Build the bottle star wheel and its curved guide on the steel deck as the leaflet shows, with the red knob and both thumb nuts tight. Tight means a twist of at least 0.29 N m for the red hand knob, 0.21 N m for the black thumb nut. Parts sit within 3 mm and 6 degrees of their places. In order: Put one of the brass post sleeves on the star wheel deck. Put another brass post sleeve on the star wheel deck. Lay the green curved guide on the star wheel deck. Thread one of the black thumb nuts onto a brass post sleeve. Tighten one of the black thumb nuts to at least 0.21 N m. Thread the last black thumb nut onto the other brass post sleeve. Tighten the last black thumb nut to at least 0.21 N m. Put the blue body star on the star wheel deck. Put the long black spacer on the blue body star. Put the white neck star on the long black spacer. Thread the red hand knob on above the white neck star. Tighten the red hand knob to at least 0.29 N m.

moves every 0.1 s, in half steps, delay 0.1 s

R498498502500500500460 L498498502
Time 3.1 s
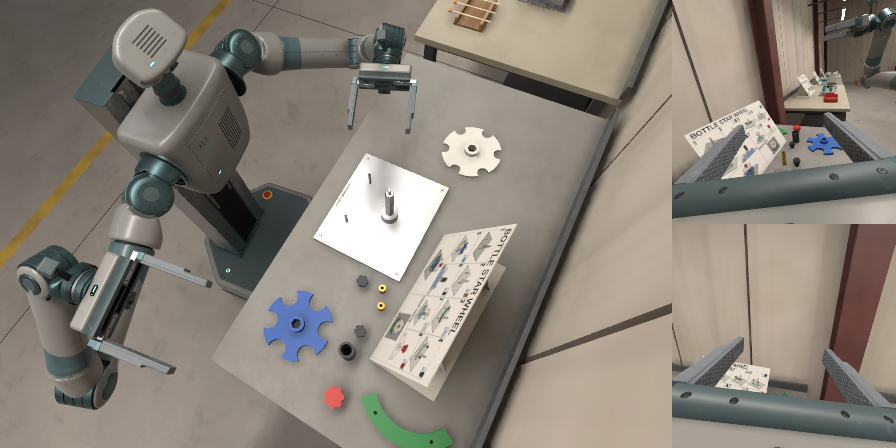C566 R423661280594507465465510407128e336727265 L500714405485507401401497515128e485770525

R506506506500500500460
R516520511500500500460
R535544517502500504460
R553568524504500512467
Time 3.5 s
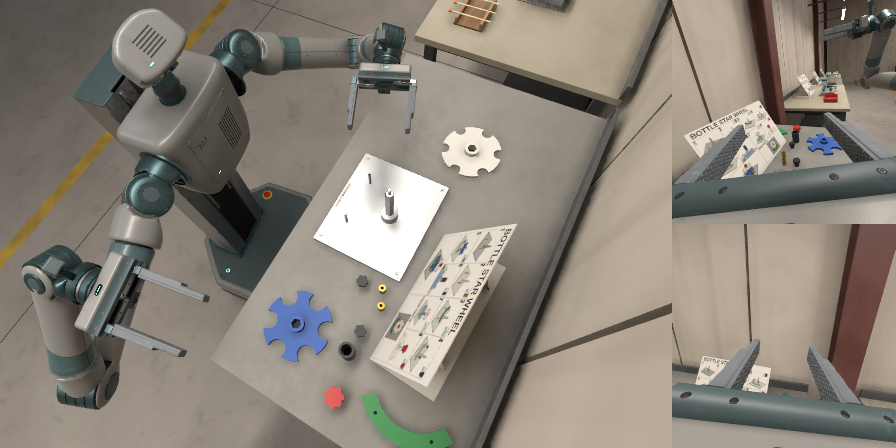C566 R425664281593508465465510407049e337729265 L499714405485507401401497515128e485770525

R567590532503498520500
R575604536505498526500
R577612540507496530500e490466498
R575616540507496532500e526476493
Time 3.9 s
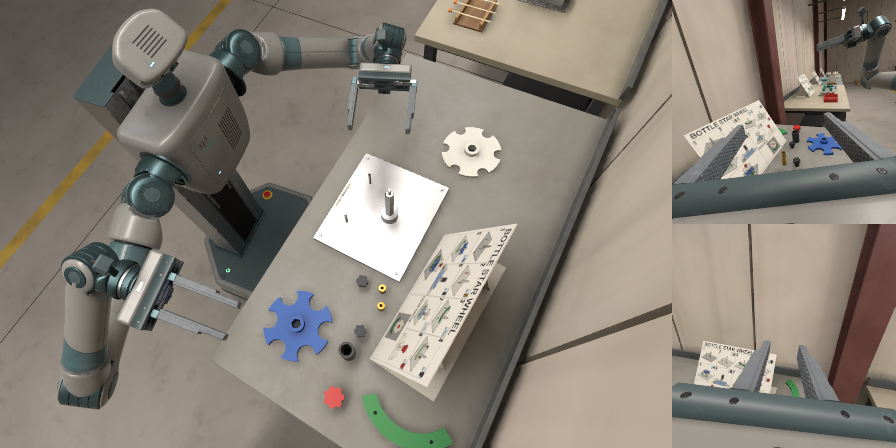C566 R438680286592521466464508407045e336726265 L500714405485507401401497515128e485770525

R575618540507496532500e572500488
R575620542507494534500e608518489
R575622544509492536500
R573622546507492538500
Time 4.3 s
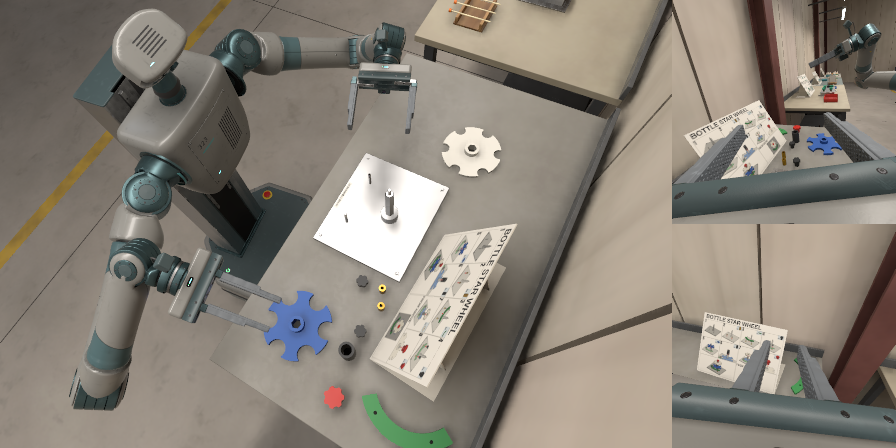C566 R450700293587539470465506406045e349728263 L500714405485507401401497515128e485770525

R570622548507492538500
R568620550507490538500
R568622552507490538500e606532513
R566620552505488538500e594530515
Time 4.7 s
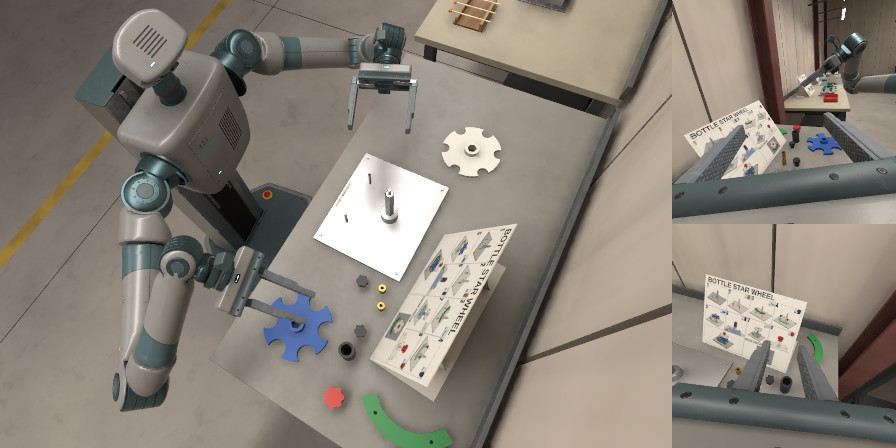C566 R462721300578559477469502405045e368734264 L500714405485507401401497515128e485770526

R566620554505486536500e578516515
R566618554505486534500e574520516
R566618554505486532500
R564618554505486530500
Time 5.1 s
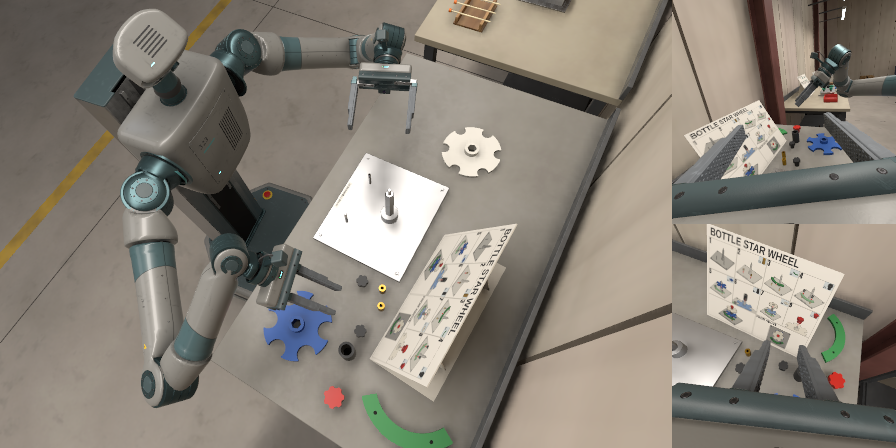C566 R474741309566574484477499403045e382737267 L500714405485507401401497515128e485770526

R566618556505484528500
R566616556505484526500
R564614556503484522500
R564612556503484520500
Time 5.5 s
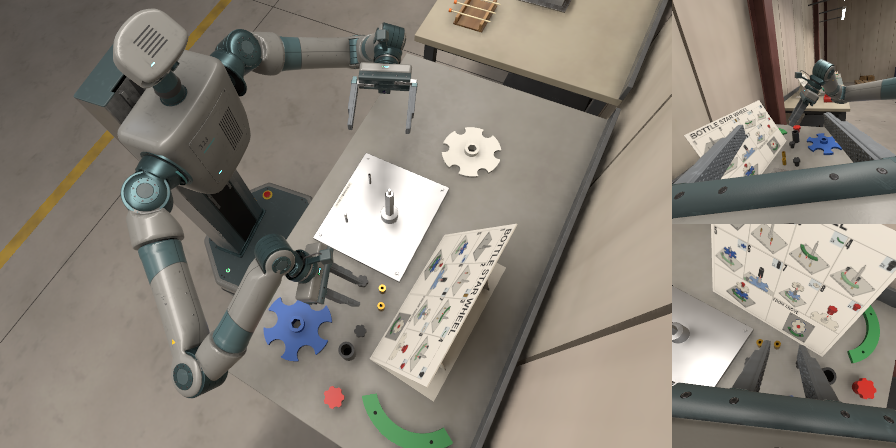C566 R485760318554584491485499401045e394745273 L500714405485507401401497515128e485770526

R560608552503486516500
R554600548504488514500
R545588539502490510500
R535574531
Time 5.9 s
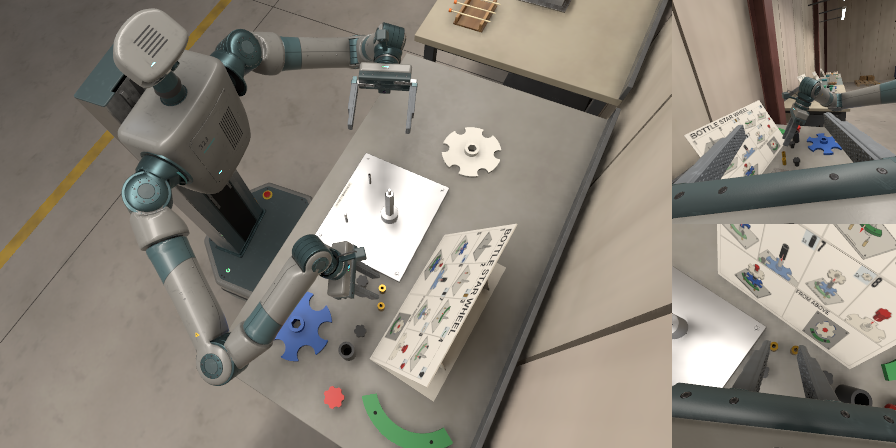C566 R495778326546589497493500400045e403753280 L500714405485507401401497515128e485770526

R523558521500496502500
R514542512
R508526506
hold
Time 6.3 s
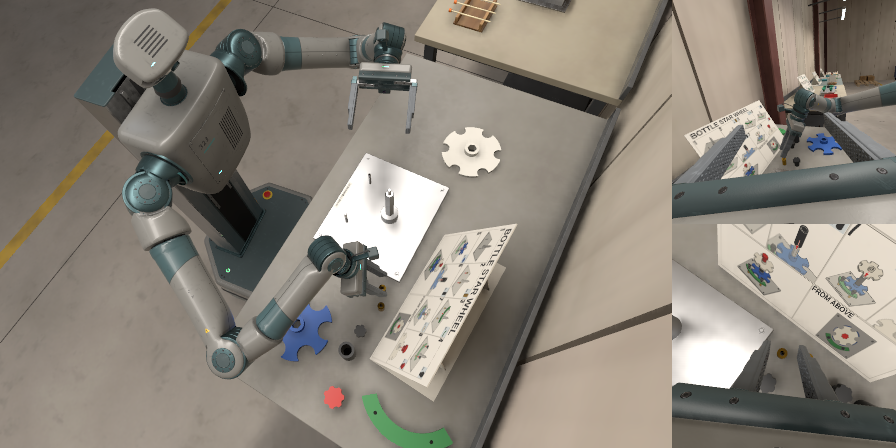C566 R498786329545589497495500400045e405757283 L500714405485507401401497515128e485770526

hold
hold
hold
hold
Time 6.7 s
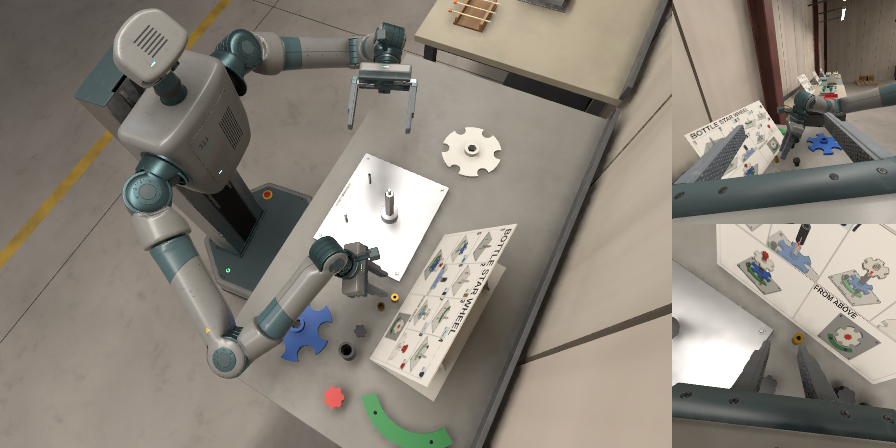C566 R498787329546589497495500400045e405758283 L500714405485507401401497515128e485770526

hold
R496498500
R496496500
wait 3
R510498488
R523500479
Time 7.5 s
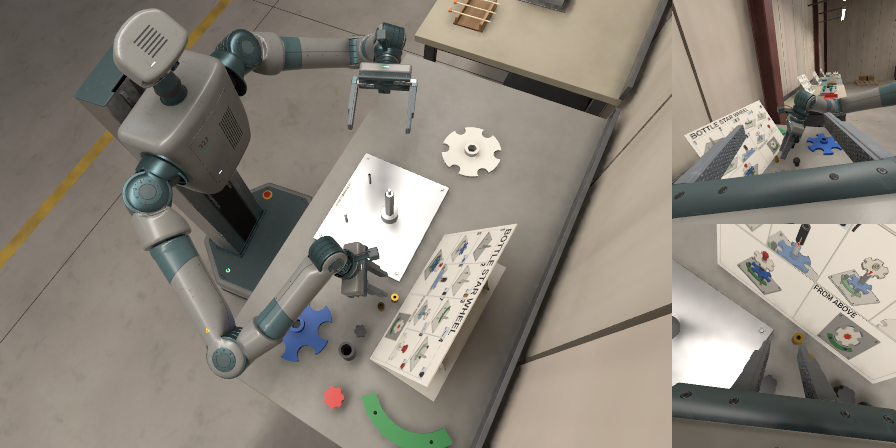C566 R499787328546589497495500400045e405758283 L500714405485507401401497515128e485770526

R535500469
R537500467
R533498471500500500500
R525498479
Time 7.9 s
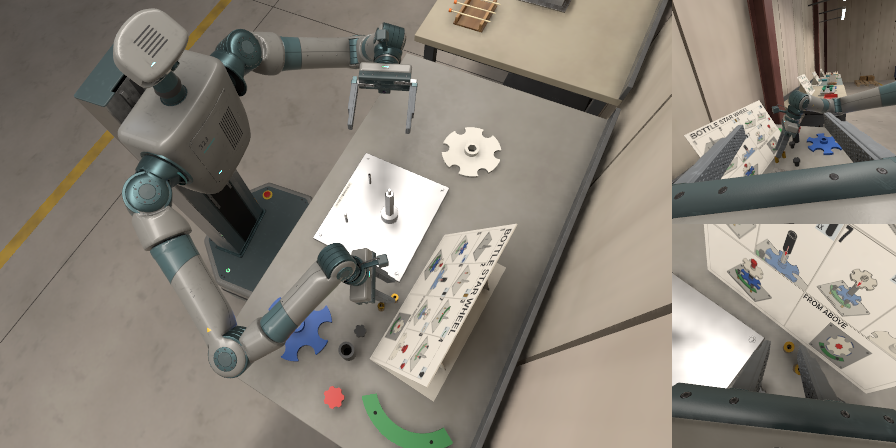C566 R505787323545589498495500400045e406757283 L500714405485507401401497515128e485770526

R514498486
R506498494500500500500
hold
hold
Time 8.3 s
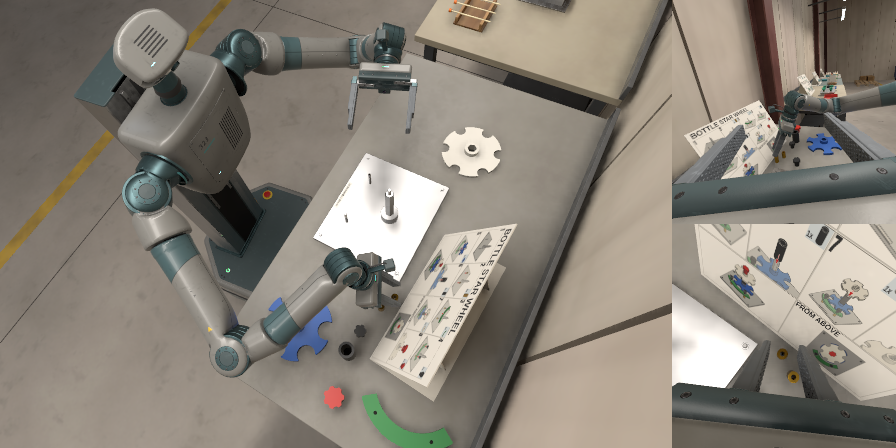C566 R507787322545589498495500400045e407756283 L500714405485507401401497515128e485770526

hold
R496518500
R496538500
R496554500
R498554500500500498500
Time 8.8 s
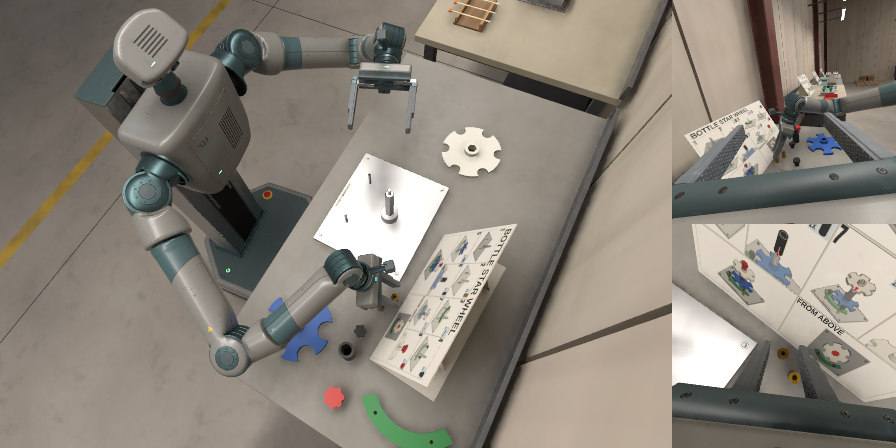C566 R507792322545589498495500400045e406759284 L500714405485507401401497515128e485770526

R498546502
R498530502
R498516500
R498506500
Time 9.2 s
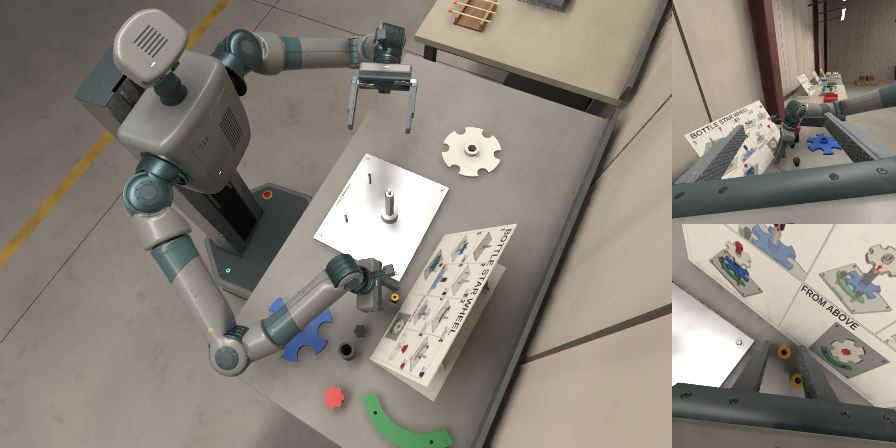C566 R506798322545589498495500400045e404762284 L500714405485507401401497515128e485770526

hold
R498498500500500500460
R498498500500500500460
R498498500500500500476
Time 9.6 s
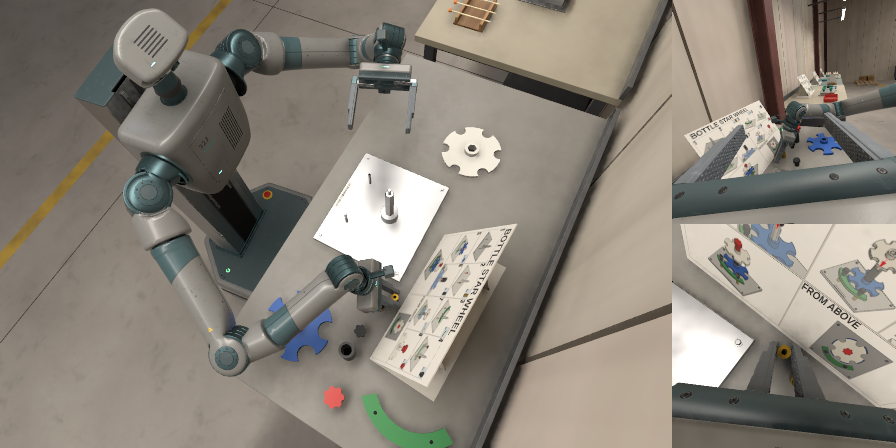C566 R506799322545589498495500400020e404762284 L500714405485507401401497515128e485770526

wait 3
R498482502
R498462504
R491438516500496500500
R481424533500490502500
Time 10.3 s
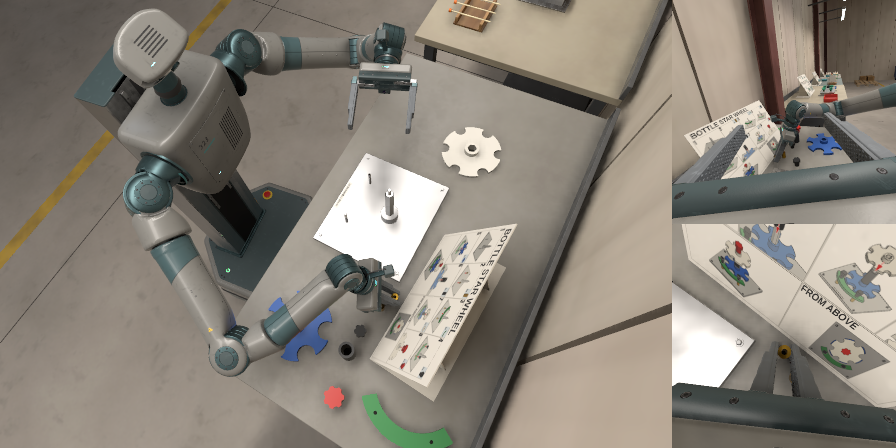C566 R506794322546589498495500400019e405760284 L500714405485507401401497515128e485770526

R464432563500484502500
R449446592500478502500
R438464612500472502500
R434472620500470502500
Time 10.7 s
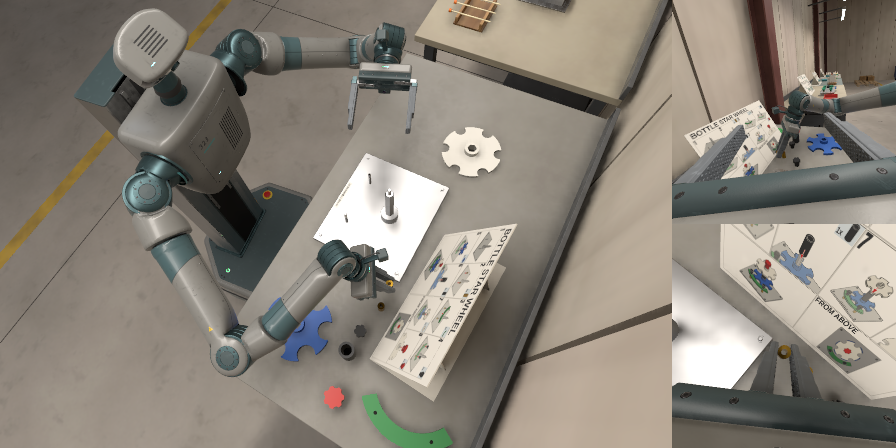C566 R501785333545589502504500400019e408757284 L500714405485507401401497515128e485770526

R432476622500468504500
R432474622500466502500
R434470622502464502500
R434468620502464500500
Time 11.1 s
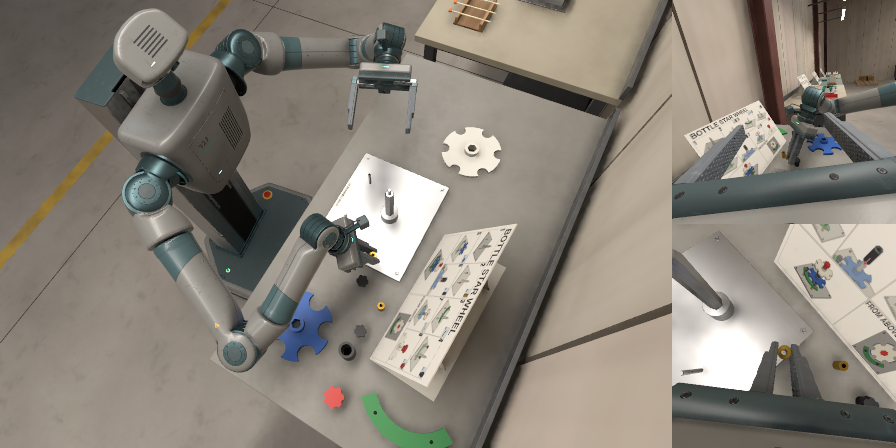C566 R490781353543590509522499402019e413757288 L500714405485507401401497515128e485770526

R434466620502466500500e549486530
R436466616502470500500e553462524
R441472606502474500500e551460524
R447482592502478500500
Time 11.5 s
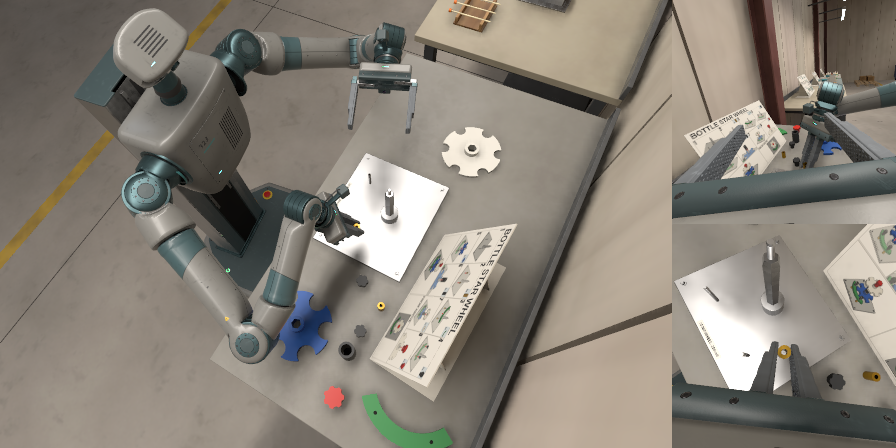C566 R480776372541589517539500408019e422752292 L500714405485507401401497515128e485770526

R460502569502484500500
R470522549502488500500
R483530525
R492528512
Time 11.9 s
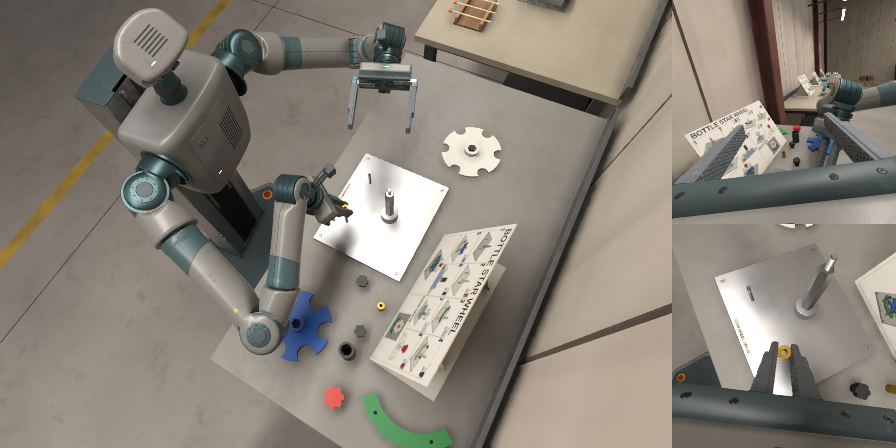C566 R474777383539589522548500412019e425754296 L500714405485507401401497515128e485770526

R496516504500498498500
hold
hold
hold
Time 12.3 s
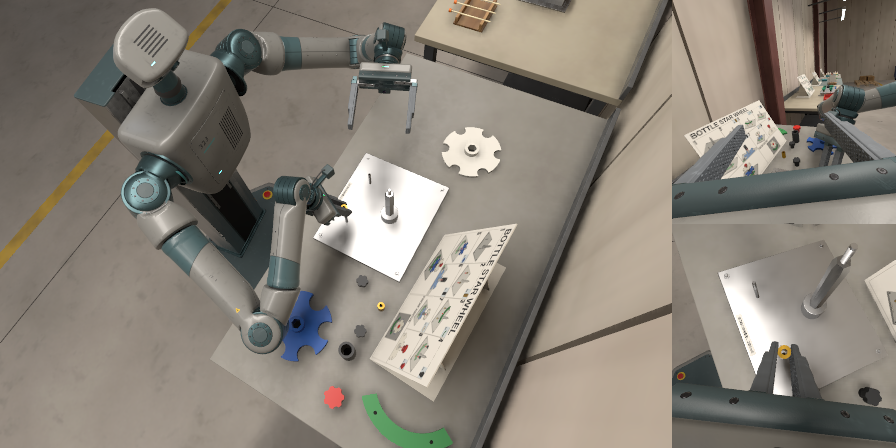C566 R473780384540589522549500413019e425755296 L500714405485507401401497515128e485770526

R498500498
R498502496
R498506494
R496508494
R496510496
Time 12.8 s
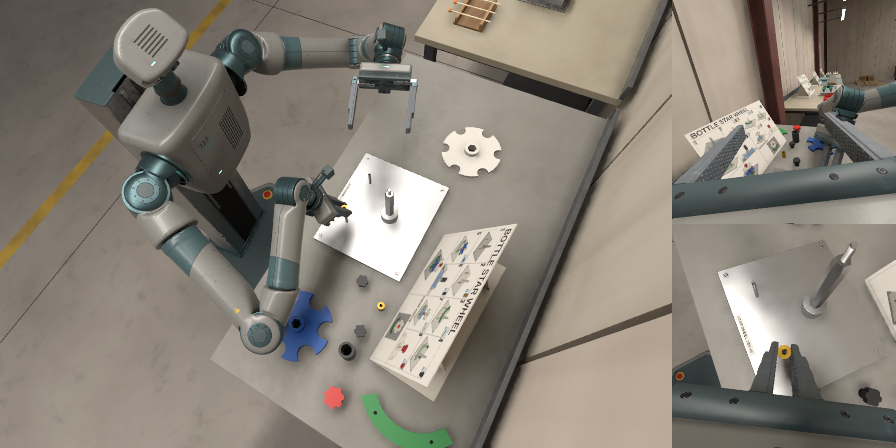C566 R474780384540589522549500413019e424756295 L500714405485507401401497515128e485770526

R496510498
R498510500
hold
hold
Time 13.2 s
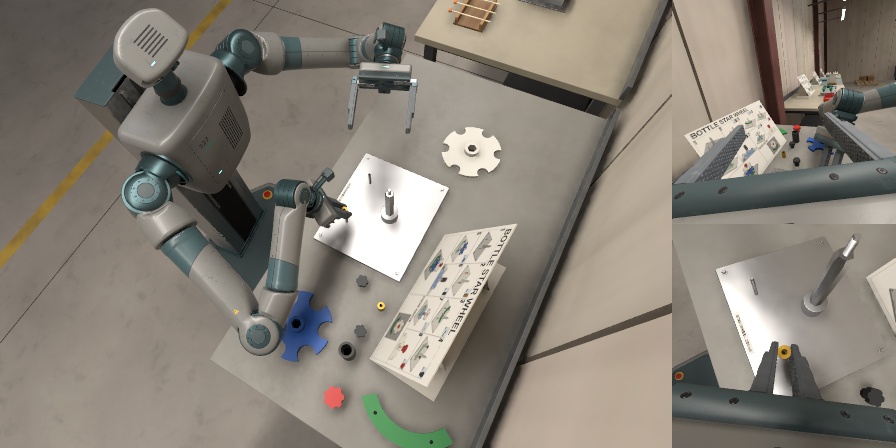C566 R473782383540589522549500413019e423757295 L500714405485507401401497515128e485770526

hold
hold
R498510500
R496524500
R496540498
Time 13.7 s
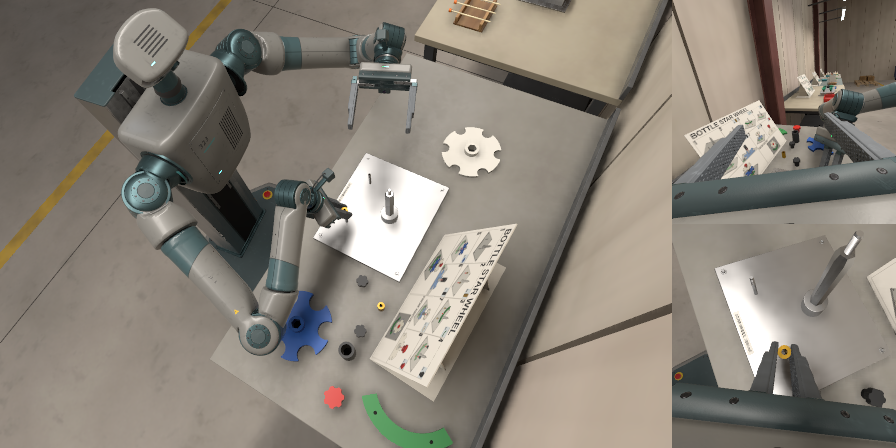C566 R474783383540589522549500413019e422759295 L500714405485507401401497515128e485770526

R496548498
R498548498500500500500
R496544500
R498532500
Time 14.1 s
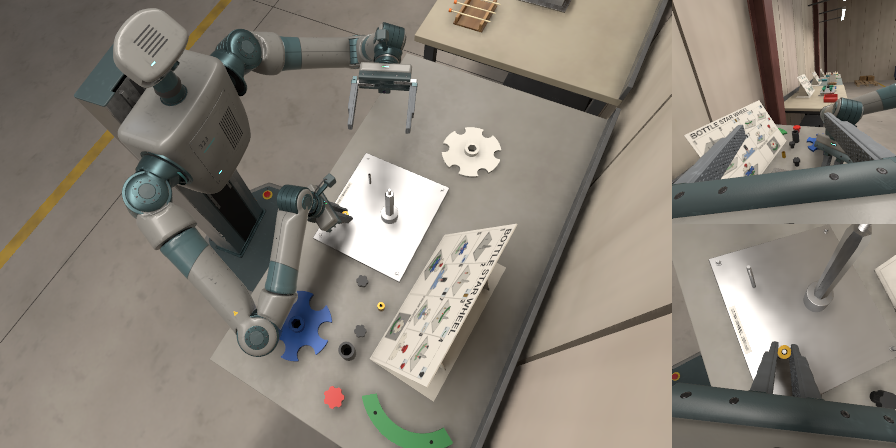C566 R473791383540589522549500413019e418764295 L500714405485507401401497515128e485770526

R498524500500500500517
hold
hold
hold
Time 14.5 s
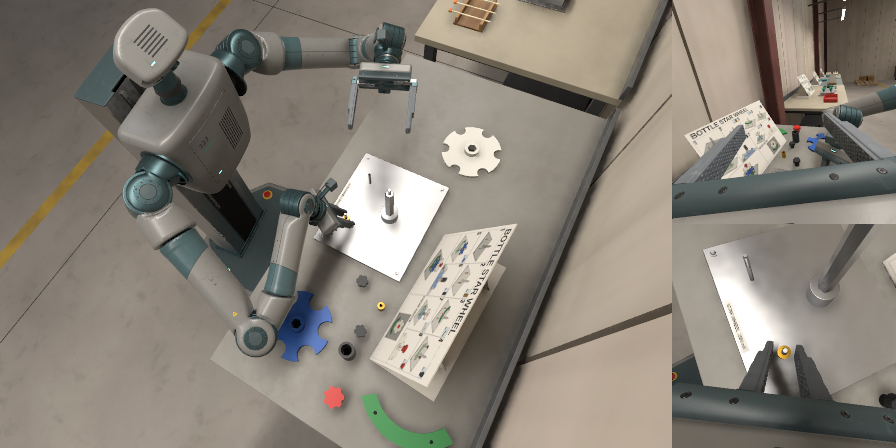C566 R473795383539589522549500413036e417766295 L500714405485507401401497515128e485770526

hold
hold
R498480500 L510504488506500500500
R498458500 L525510473512498500500
R498424500 L548518452526496501500
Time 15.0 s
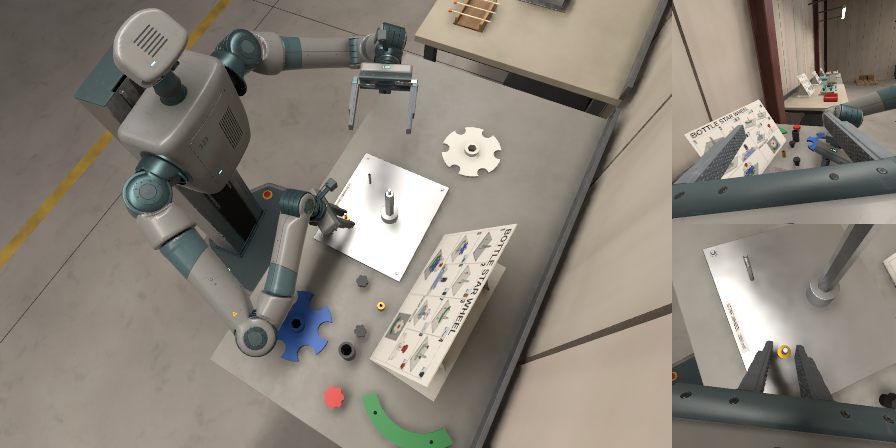C566 R473793383539589522549500413036e418764295 L501715404485510402401496515128e487769524

R500404492500502500508 L566526434538492501500
R511410462500506500500 L583534421552488502500
R524432425500512502500 L591540415562486500500
R534466391500516502500 L599542413570482500500
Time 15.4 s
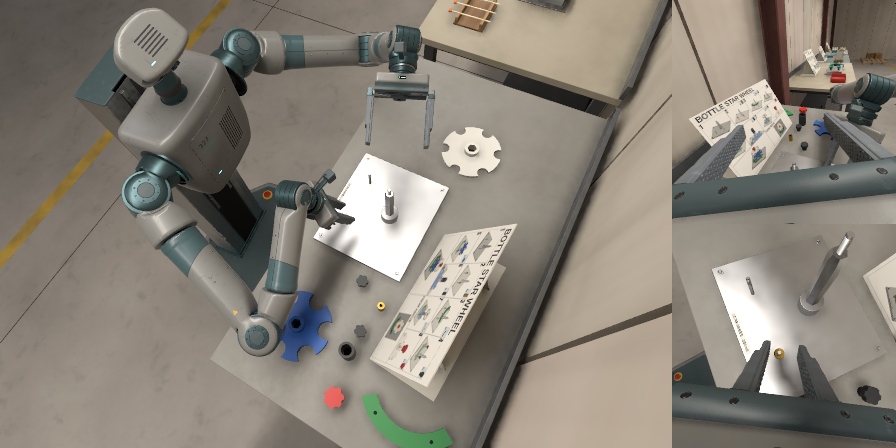C566 R475779379540589521546500411044e421755293 L514721392489533406401492509128e498755513

R540492371500520502500 L601542411574478498500
R542508363498522500500 L601540415574474496500
R544514361498524500500 L599536421572474494500
R546512361498524498500 L590530429562474494500
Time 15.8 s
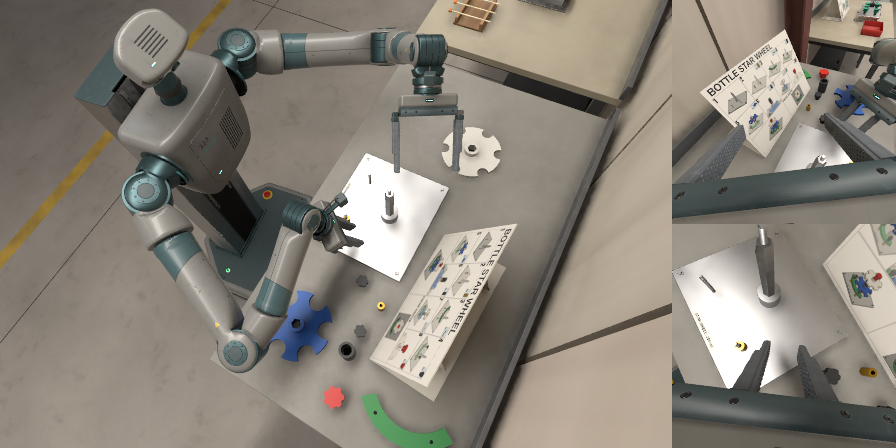C566 R484780354541590515534500406044e410753283 L533729376500571430401492492128e509733491

R546508361500524498500 L580526437552478492500
R546504361500524498500e443482464 L568520448540482493500
R544502365500524498500 L553516458530486493500
R542502375498522498500 L541510469520490495500
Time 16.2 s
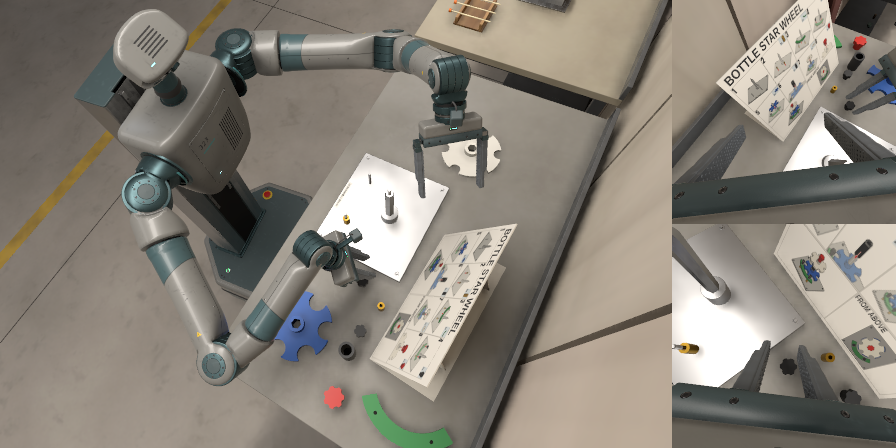C566 R491781334543590511523501403044e400750277 L543732368507584447402497482128e511719472

R538504389498518498500 L527506479512492496500
R531514413498514498500 L514504490
R522524435498510498500 L506500496502498498500
R513528460
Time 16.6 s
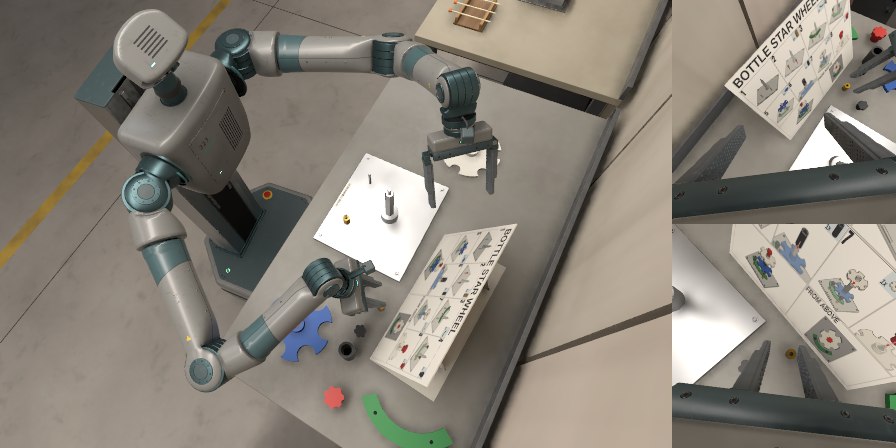C566 R496783318544589507514500401044e396749275 L547733365510587452402500479128e510716466

R505526478498504498500
hold
hold
R500500502
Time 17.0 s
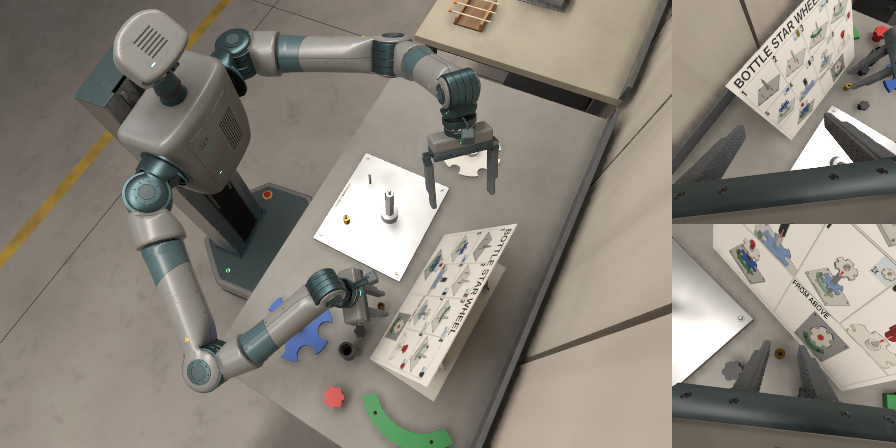C566 R497787315545589505512500401044e394751275 L547733365510587452402500479128e510716466

hold
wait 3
R500498504 L498496504
L498496506
hold
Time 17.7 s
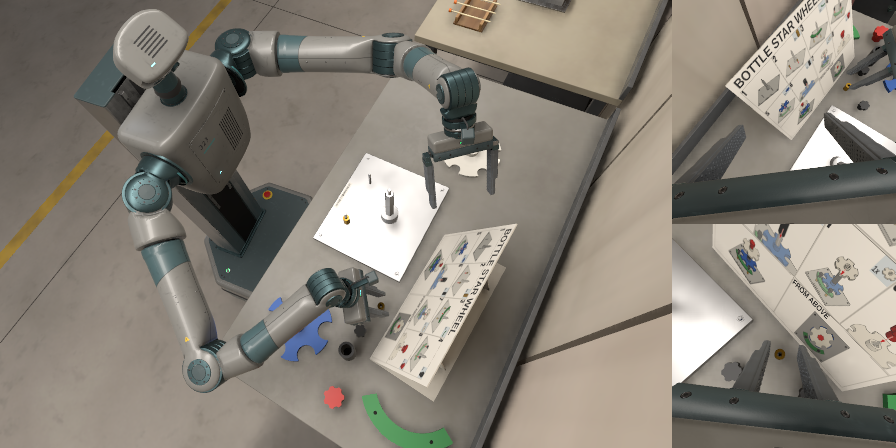C566 R497787315545589505512500401044e394751275 L547733365510587452402500479128e510716466

hold
hold
R496518506 L498498502
R494538510502502500500
R494552510
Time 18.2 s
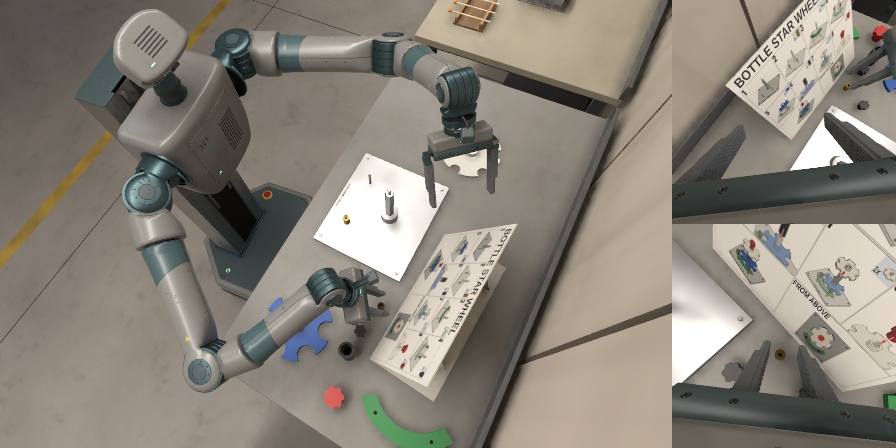C566 R497788316545589505512500401044e394752275 L547733365510587452402500479128e510716466

R496552506
R498544504
R498530502
R498516502
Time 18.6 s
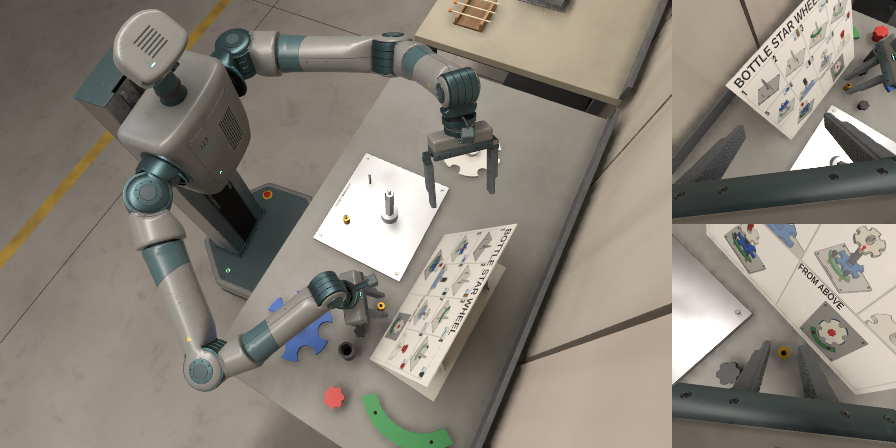C566 R497797316545589506511501401044e392756276 L547733365510587452402500479128e510716466

R498506502
hold
R500498502498500500460
R500498502498500500460
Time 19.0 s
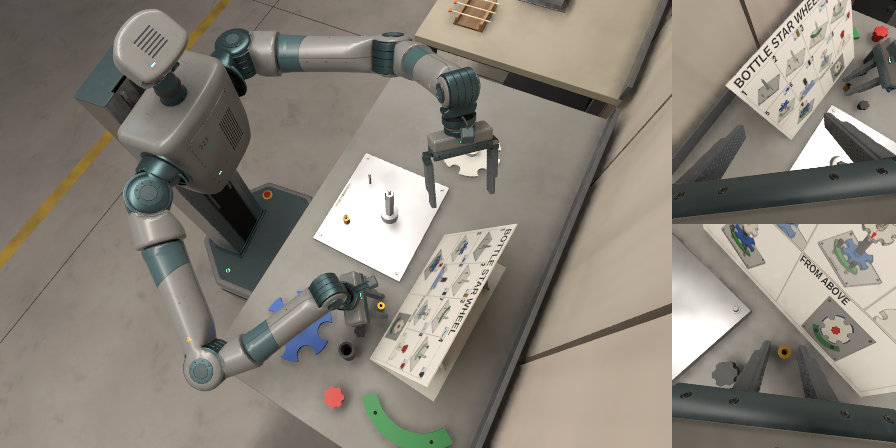C566 R497798316545589506511500401033e392756276 L547733365510587452402500479128e510716466

R500498502500500500467
hold
hold
hold
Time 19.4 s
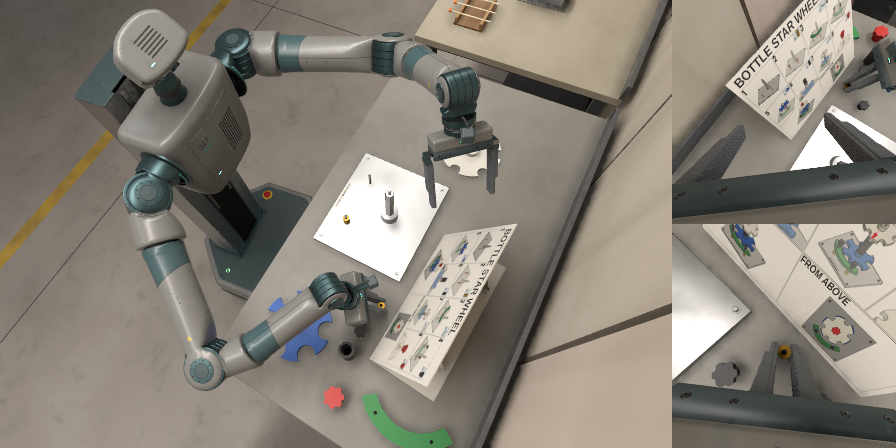C566 R497798316545589506511501401019e392757276 L547733365510587452402500479128e510716466

R498480502
R498464506
R497446528
R496442558498498500500
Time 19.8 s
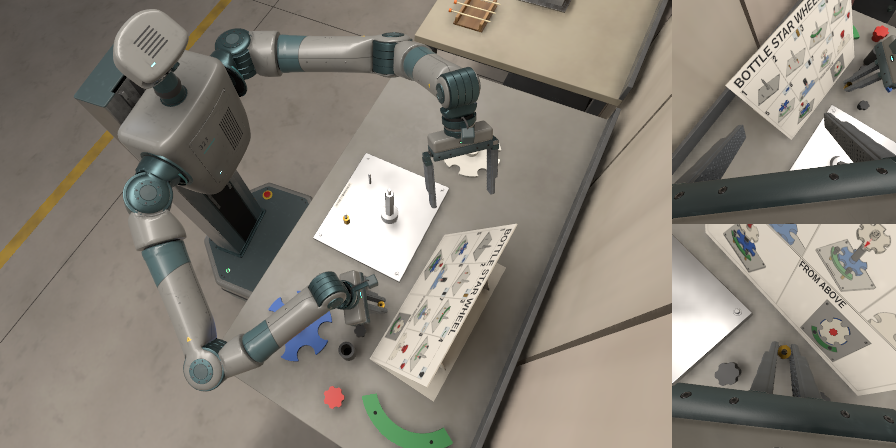C566 R497793318545589506511501401019e393755276 L547733365510587452402500479128e510716466

R495450592498494496500
R492462618498488494500
R492474634500482490500
R491478640500476488500
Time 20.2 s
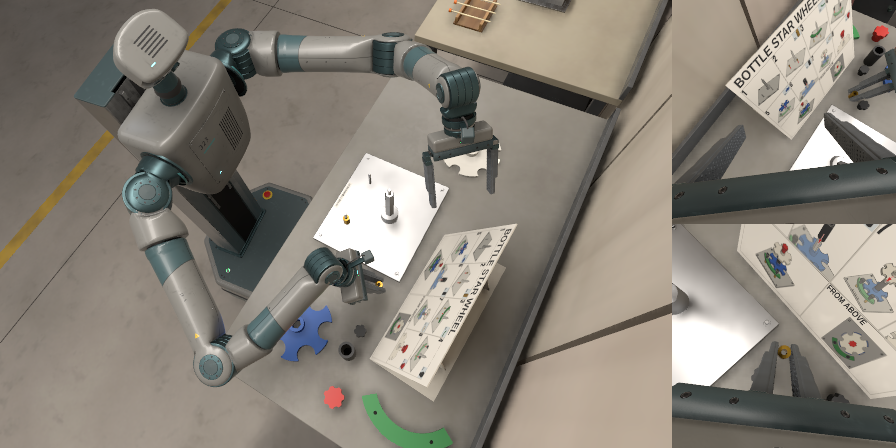C566 R496787334547588507517499401019e401755280 L547733365510587452402500479128e510716466

R491480642500472486500
R489482644498470488500
R489484644498470490500
R489482644496470492500
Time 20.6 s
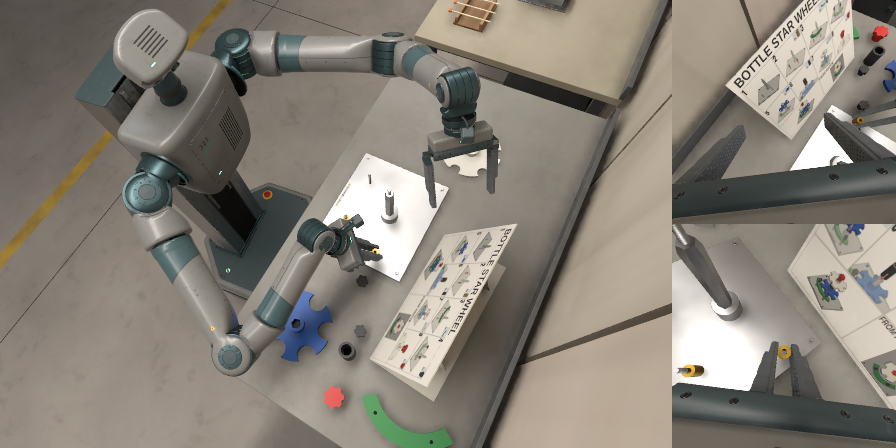C566 R494785357552584514532497405019e410758286 L547733365510587452402500479128e510716466

R489482644496470496500e582502561
R489480644498470500500
R489480642498472504500
R491480640498472508500
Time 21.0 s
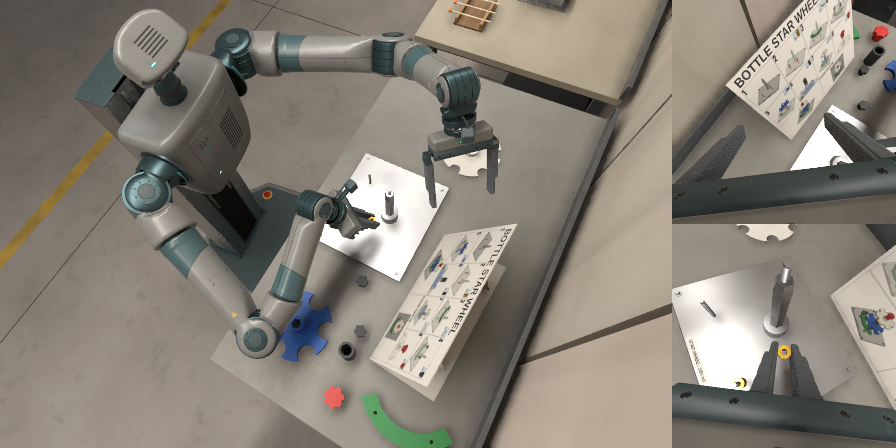C566 R493782381550584521547495412019e424758297 L547733365510587452402500479128e510716466

R492480638500476510500
R492478634500478512500
R492480624500482512500
R494482610500484512500
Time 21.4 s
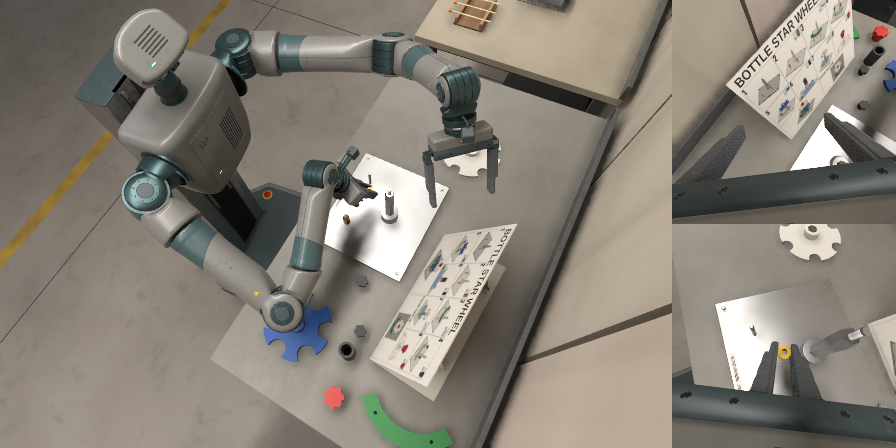C566 R492779403541587526558497419019e439755313 L547733365510587452402500479128e510716466

R495490590500488510500
R498496570 L496498500
R497506544500496504500
R497514522
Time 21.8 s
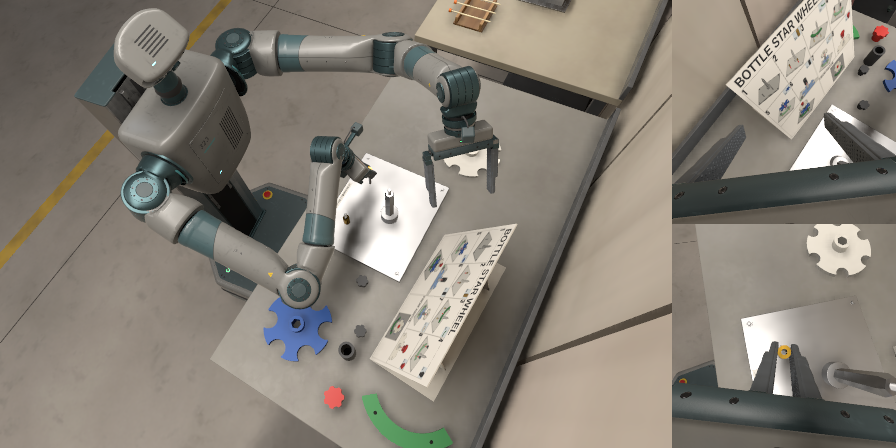C566 R492779416535589528563500422019e446754323 L547733365510587452402500479128e510716466

hold
hold
hold
hold
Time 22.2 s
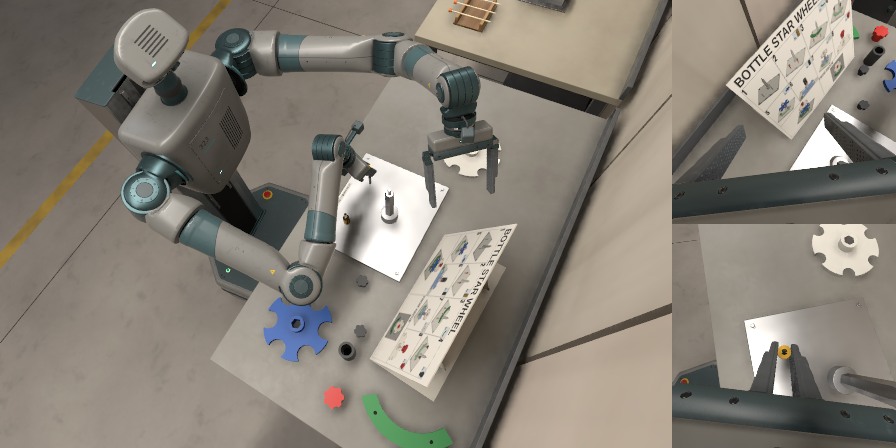C566 R492780416535589528563500422019e446755324 L547733365510587452402500479128e510716466

hold
hold
R498498498
R496498496
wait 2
R498498500
hold
